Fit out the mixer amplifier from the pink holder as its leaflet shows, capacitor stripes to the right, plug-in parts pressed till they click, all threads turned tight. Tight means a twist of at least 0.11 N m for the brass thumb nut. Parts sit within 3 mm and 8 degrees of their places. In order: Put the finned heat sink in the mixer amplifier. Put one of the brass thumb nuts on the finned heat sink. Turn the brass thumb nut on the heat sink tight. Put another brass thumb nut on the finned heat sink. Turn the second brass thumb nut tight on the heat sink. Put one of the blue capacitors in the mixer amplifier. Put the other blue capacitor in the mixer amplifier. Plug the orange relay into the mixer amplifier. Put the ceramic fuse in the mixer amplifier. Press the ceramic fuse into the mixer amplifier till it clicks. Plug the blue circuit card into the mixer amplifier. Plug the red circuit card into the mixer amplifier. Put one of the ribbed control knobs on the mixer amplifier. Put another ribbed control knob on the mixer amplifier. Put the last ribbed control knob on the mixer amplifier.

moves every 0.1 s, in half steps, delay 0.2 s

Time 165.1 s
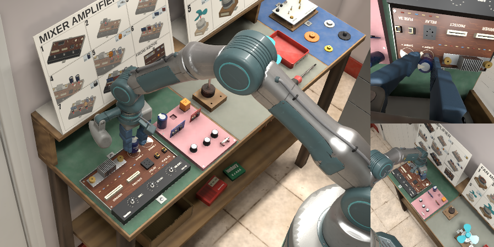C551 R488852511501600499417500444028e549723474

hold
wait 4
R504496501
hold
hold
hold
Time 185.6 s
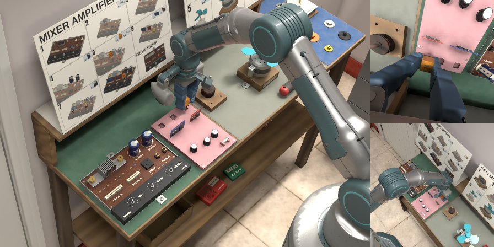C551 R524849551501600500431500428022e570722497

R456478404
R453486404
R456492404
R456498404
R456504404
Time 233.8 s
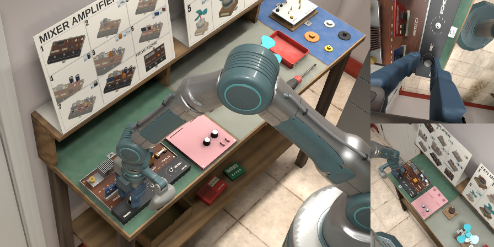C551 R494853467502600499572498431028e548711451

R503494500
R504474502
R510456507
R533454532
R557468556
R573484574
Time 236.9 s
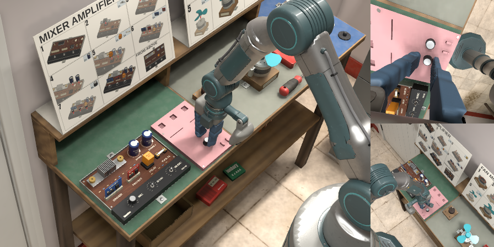C551 R547856523501600500572499431028e575706487

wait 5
R500498497
hold
hold
hold
R501496499500500500472
hold
hold
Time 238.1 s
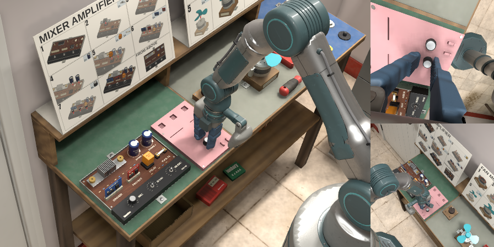C551 R546858523501600500572499431028e574708488

R500498497
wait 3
R501498499
hold
hold
R499476496
R493454490
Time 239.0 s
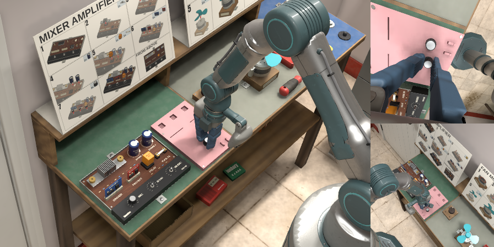C551 R546858522501600500572499431018e574708488

R471446467
R449458441
R431472425
R425482419
R426492416497500500500
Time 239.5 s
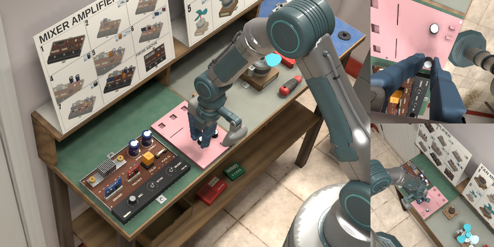C551 R539849515501600500572499431018e574702481

R426496416
R424498418
R426498416
R428500422
R437502431497500500500
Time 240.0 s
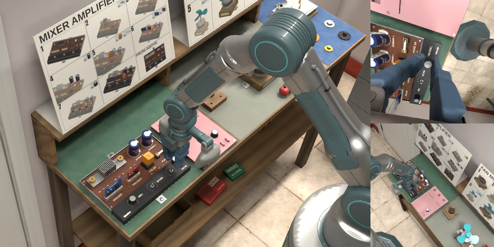C551 R520848495502600500572498431018e564702468

R452508447
R468512464
R485510481
hold
R503498500
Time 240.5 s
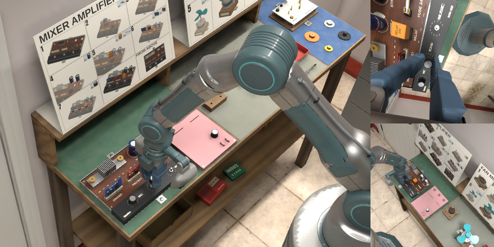C551 R507850481503600499572497431018e555706459

hold
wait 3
R504498502
hold
hold
hold
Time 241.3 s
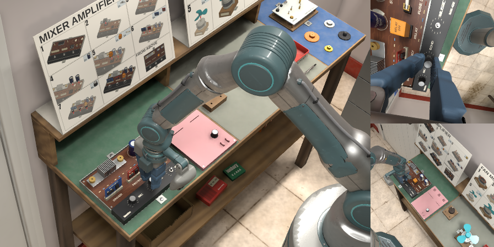C551 R507850481502600499572497431018e555706459

R501500501
R501504501
R501508501
R503510500
R503510500
R503506500
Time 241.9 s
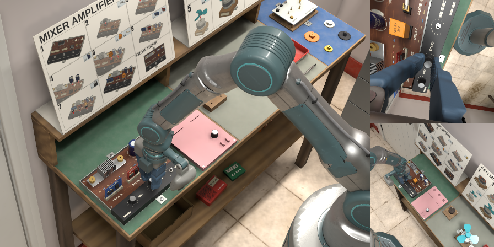C551 R507851481503600499572497431018e554707460

R500504500
hold
hold
hold
R503506500
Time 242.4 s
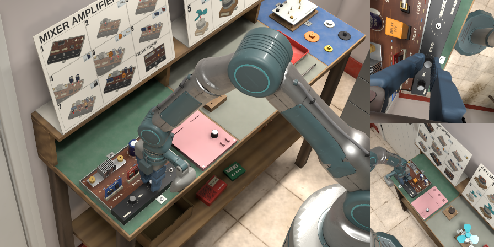C551 R507853481503600499572497431018e553708460

R503514500
R503516500
R500516500
hold
hold
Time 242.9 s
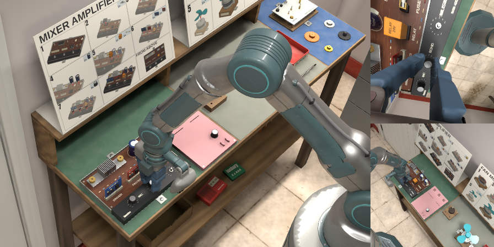C551 R507854481502600499572498431018e553709460

hold
R500504500
R500494500
R500492500
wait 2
R500492500501500501510
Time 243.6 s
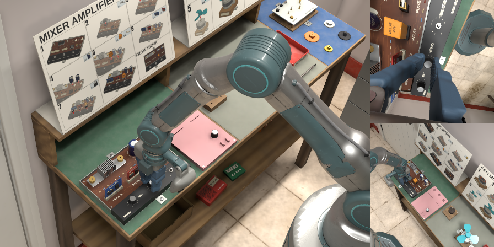C551 R507854481503600498572496431018e553709460

hold
hold
R501494501
hold
hold
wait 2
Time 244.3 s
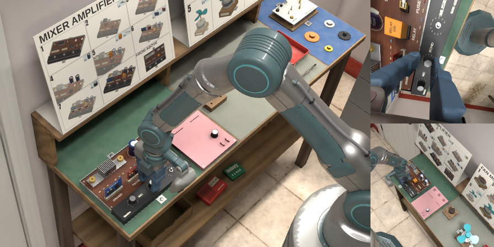C551 R507854481503600498572497431028e553708460

R503490500
R504470502
R511452509
R533454532
R559470559
R575486578500500500500
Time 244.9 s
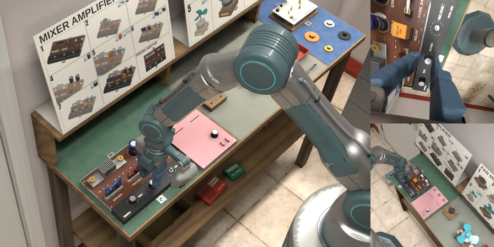C551 R508848482502600499572498431028e556705459

R576490582
R577496581
R577496581503500500500
R579498582
R577498581
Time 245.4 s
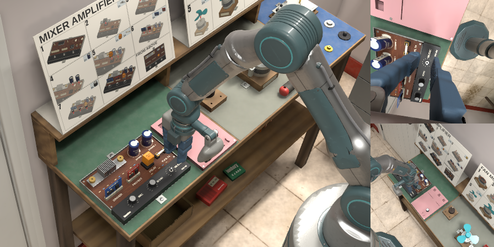C551 R526845501502600498572498431028e566700469

R577502581
R574504581
R572508575503500500500
R563514567
R544524546
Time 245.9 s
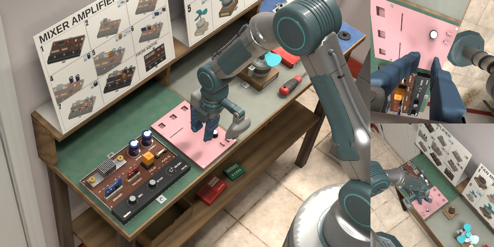C551 R544846522501600499572498431028e577700481

R525530526
R510522507
hold
hold
hold
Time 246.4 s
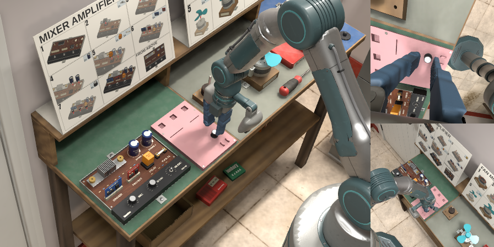C551 R553851530501600500572499431028e581704490

hold
hold
hold
R499498496
hold
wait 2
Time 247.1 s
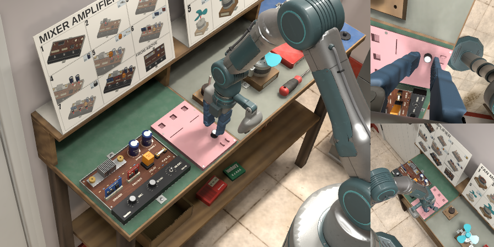C551 R552851530501600500572499431028e581704490

R501504499
R501512499
R501524499
R501530499
R499526499
R499514499
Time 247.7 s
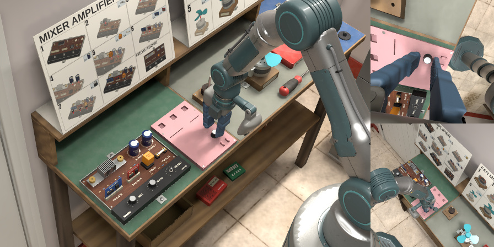C551 R552854530501600500572499431028e580706491

hold
R501500499
hold
hold
hold
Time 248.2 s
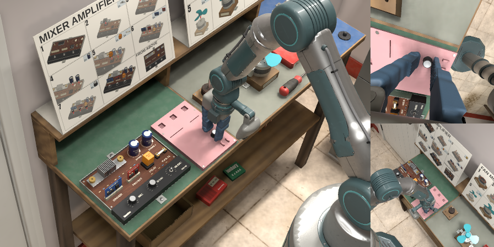C551 R552858530501600500572499431028e578709493

R500496497500500500472
hold
hold
hold
hold
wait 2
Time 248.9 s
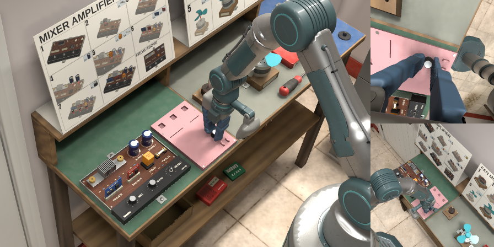C551 R552858530501600500572499431018e578709493

hold
R496476493
R486456483
R466444458
R446452435
R431464422
R426476416497500500500
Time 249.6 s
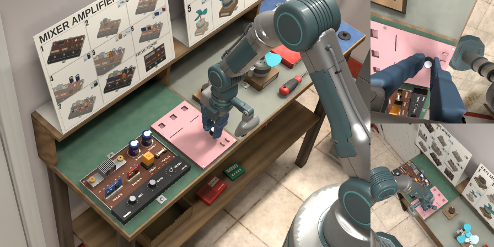C551 R548850525501600500572499431018e577703485

R424488415
R427494415497500500500
R430502418
R437508425
R450516442
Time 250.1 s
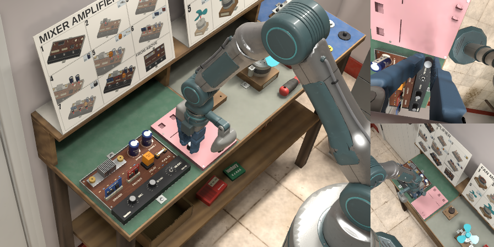C551 R531846507502600500572498431018e570701474

R467518462
R485512481
R496504493499500501500
hold
R503498500
